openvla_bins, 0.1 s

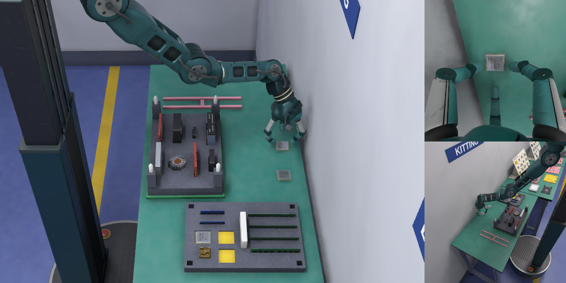R 225 -18 1874, -1 70 71, -85 -38 36, 57, tips 0 -37 152, 32 19 153, -32 18 152. Base. Camera 1351, 1 -70 -71

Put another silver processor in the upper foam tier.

128 131 131 128 128 128 99 128 128 128 128 128 128 128 128 128 128 128 128
